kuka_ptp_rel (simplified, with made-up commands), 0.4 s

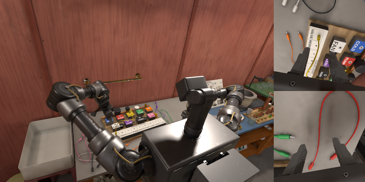R joints 106 65 -125 117 -63 5 35, 404 -404 67, -5 17 -98, -97 -25 1, 55. L joints 119 31 -122 106 -53 23 80, 531 182 209, 2 -25 -97, 100 5 0, 40. Torso joints 717. Camera -231 407 922, 76 -41 -51, -43 -90 7

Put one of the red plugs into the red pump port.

R: PTP_REL {A1 -7.24, A2 -1.68, A3 -0.32, A4 -3.36, A5 6.03, A6 -2.50, A7 -2.37}
R: GRIP(17.8)
